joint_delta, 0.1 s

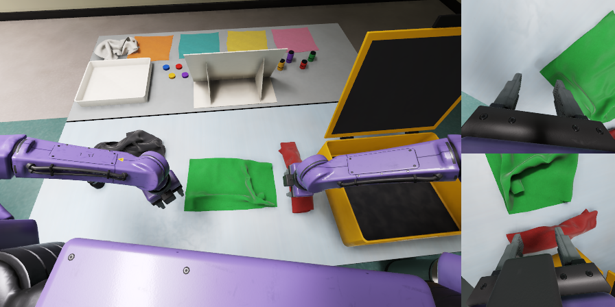R joints 107 45 39 130 -110 -59 14, 388 -168 122, 25 5 -97, 96 14 26, 60. L joints 103 64 41 138 -95 -73 -39, 301 220 122, 0 0 -100, 68 -74 0, 58. Torso joints 813. Base. Head 6 60. Camera 116 7 772, 49 5 -87, 10 -100 0

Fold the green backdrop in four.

R499466513468541518439499 L483475521495504497592500 B500500500 E500499
